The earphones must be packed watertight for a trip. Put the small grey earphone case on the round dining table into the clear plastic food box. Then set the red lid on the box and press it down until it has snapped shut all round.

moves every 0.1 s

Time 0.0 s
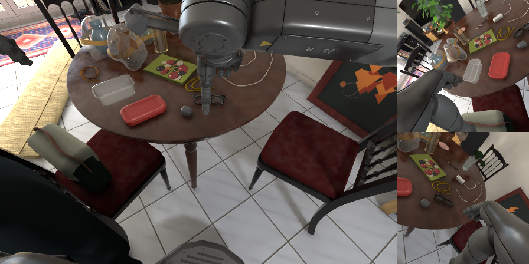C553 R505570331500600500521500598096t515488623i521606624m504606625r487607622l472604602e579530294 L397563334500600500479500402096t515512623i521394624m504394625r487393622l472396602e368569261

R501499499 L501499499
hold
Li501500500r500511501l500502501
Li502500500m501500500r500542494l502524507
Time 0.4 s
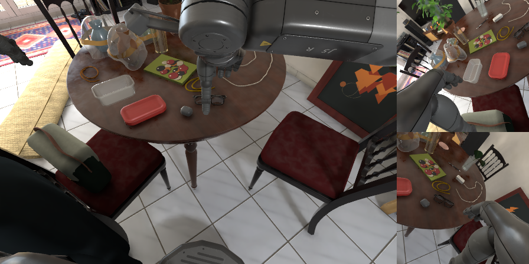C553 R505570331500600500521500598096t515488623i521606624m504606625r487607622l472604602e579530294 L397563334500600500479500402096t515512623i521394624m504394625r487395622l472396602e368569261

Lm502500500r502564467l506554496
Li502500500r503552448l507562468
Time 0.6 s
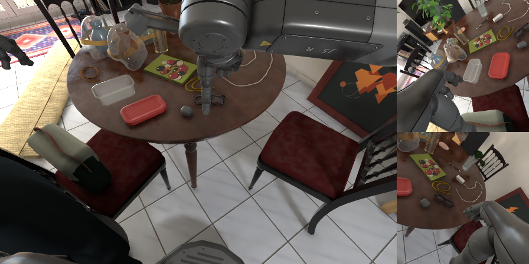C553 R505570331500600500521500598096t515488623i521606624m504606625r487607622l472604602e579530294 L397563334500600500479500402096t515512623i523395624m505394625r488436614l474422609e368569261

Ll504538454
Ll501512464
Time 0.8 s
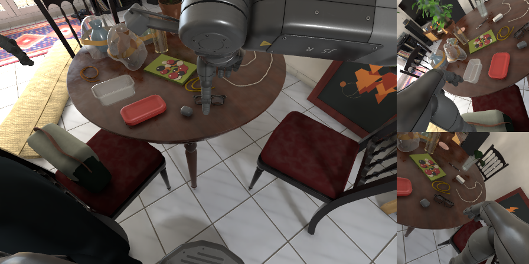C553 R505570331500600500521500598096t515488623i521606624m504606625r487607622l472604602e579530294 L397563334500600500479500402096t515512623i524395624m506394625r490461575l478462577e368569261

Ll500500483
Lr500499495l501500494
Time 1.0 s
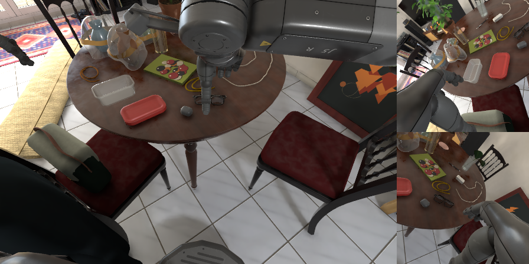C553 R505570331500600500521500598096t515488623i521606624m504606625r487607622l472604602e579530294 L397563334500600500479500402096t515512623i524395624m506394625r490461571l478461563e368569261

hold
L502498500r500500498
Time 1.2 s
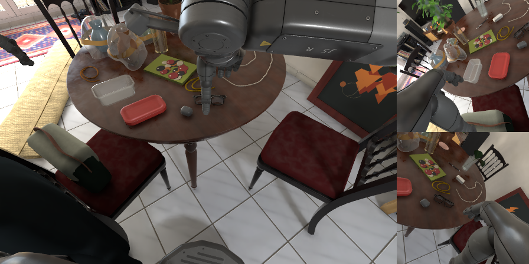C553 R505570331500600500521500598096t515488623i521606624m504606625r487607622l472604602e579530294 L397563334500600500479500402096t515512623i524395624m506394625r490460567l479461560e368569261

L504498501r500500499
L505499502500501500500
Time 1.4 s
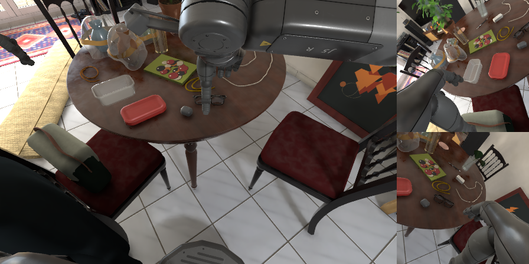C553 R505570331500600500521500598096t515488623i521606624m504606625r487607622l472604602e579530294 L398563334500600500479500402096t515512623i524395624m506394625r490460567l479461560e368568262

L507499503501502500500e501502503
L509499504501502500500e502502506
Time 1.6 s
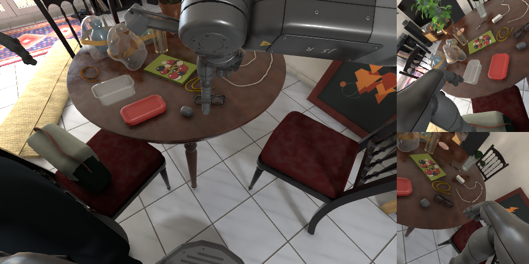C553 R505570331500600500521500598096t515488623i521606624m504606625r487607622l472604602e579530294 L399563335500600500477500403096t515512623i524395624m506394625r490460567l479461560e368568262

L511499505500502500500e502501507
L512499506500503500500e502499508
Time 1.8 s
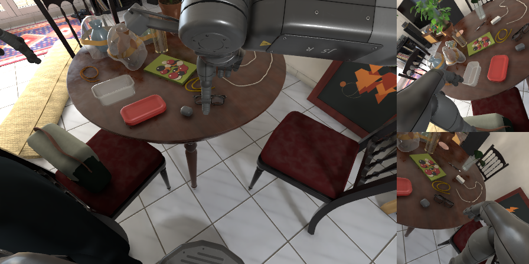C553 R505570331500600500521500598096t515488623i521606624m504606625r487607622l472604602e579530294 L401563336500600500476500403096t515512623i524395624m506394625r490460567l479461560e369568264

L513499506501503500500e502499507
L515499506501503500500e502498508
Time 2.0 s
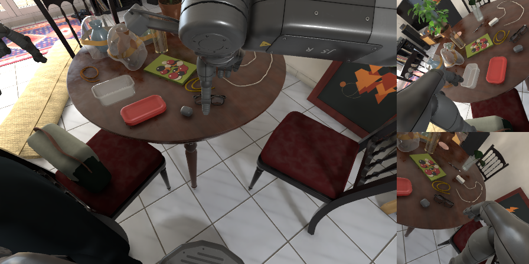C553 R505570331500600500521500598096t515488623i521606624m504606625r487607622l472604602e579530294 L403563338500600501474501404096t515512623i524395624m506394625r490460567l479461560e369568265

L516498507501503500500e502497509
L517498507501503500500e502496509
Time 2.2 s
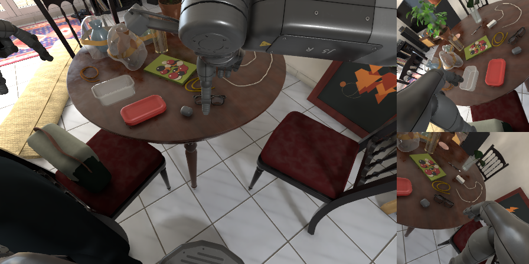C553 R505570331500600500521500598096t515488623i521606624m504606625r487607622l472604602e579530294 L406563339500600501472501404096t515512623i524395624m506394625r490460567l479461560e369566267

L517498507501503501500e502495509
L517498507501504501500e503495510
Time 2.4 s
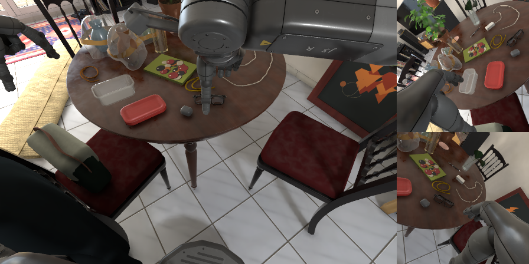C553 R505570331500600500521500598096t515488623i521606624m504606625r487607622l472604602e579530294 L410563341499600502470501405096t515512623i524395624m506394625r490460567l479461560e369565268

L518499507501504501500e503495510
L518498507501503501500e502493508
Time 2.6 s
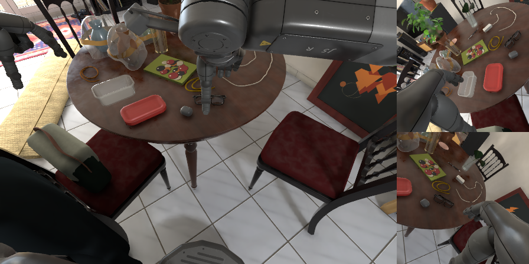C553 R505570331500600500521500598096t515488623i521606624m504606625r487607622l472604602e579530294 L413563343499600502467501406096t515512623i524395624m506394625r490460567l479461560e370564270

L517499506501503501500e501492506
L516498506501503501500e501492506
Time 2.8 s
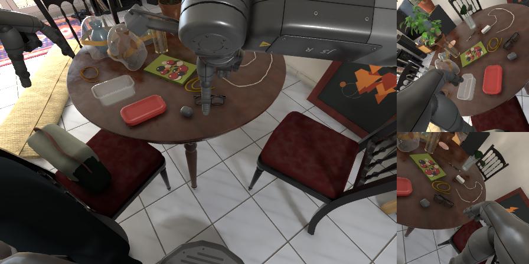C553 R505570331500600500521500598096t515488623i521606624m504606625r487607622l472604602e579530294 L416563344498600503465502406096t515512623i524395624m506394625r490460567l479461560e370562272

L516499505501502501500e502492507
L515498505501502501500e501490505
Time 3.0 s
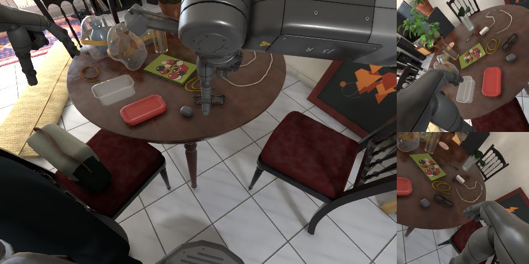C553 R505570331500600500521500598096t515488623i521606624m504606625r487607622l472604602e579530294 L419563345497600503463502407096t515512623i524395624m506394625r490460567l479461560e371560273

L513500504501502501500e500489502
L511501503500501501500e500488502
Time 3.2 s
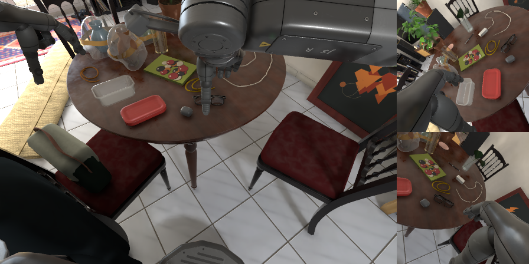C553 R505570331500600500521500598096t515488623i521606624m504606625r487607622l472604602e579530294 L422563346496600504462502408096t515512623i524395624m506394625r490460567l479461560e371558274

L509501502500501501500e499488500
L508501502500500501500e498487498
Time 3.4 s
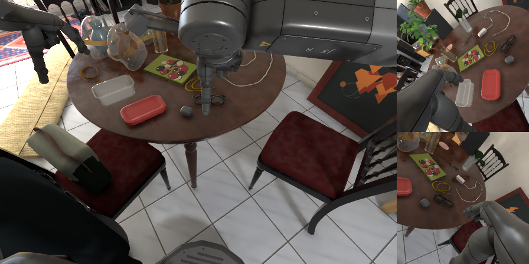C553 R505570331500600500521500598096t515488623i521606624m504606625r487607622l472604602e579530294 L423564347495600503461501408096t515512623i524395624m506394625r490460567l479461560e371556275

L506502502501500501500e499488498
L505502501501499501500e498488497
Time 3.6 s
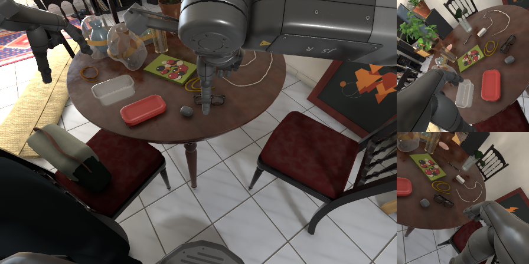C553 R505570331500600500521500598096t515488623i521606624m504606625r487607622l472604602e578530294 L425564348494600504462501408096t515512623i524395624m506394625r490460567l479461560e371554274

L503504501500499501500e497490496
L502503500e497492495
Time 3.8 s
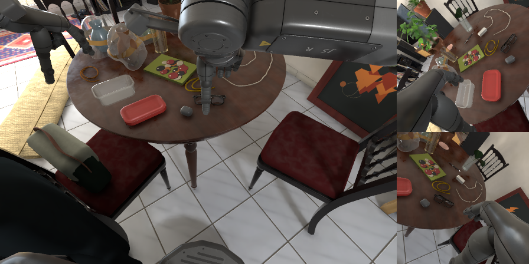C553 R505570331500600500521500598096t515488623i521606624m504606625r487607622l472604602e578530294 L425565348493600504462501407096t515512623i524395624m506394625r490460567l479461560e370551274

L501505500500499500500e497493496
L500505500500498500500e497494495
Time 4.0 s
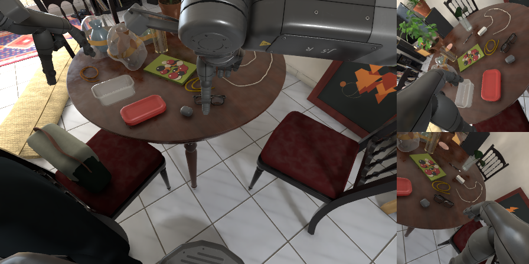C553 R505570331500600500521500598096t515488623i521606624m504606625r487607622l472604602e578530294 L425566348494600503463501407096t515512623i524395624m506394625r490460567l479461560e370550273

L499505500499498499500e498495495
L499505499499498499500
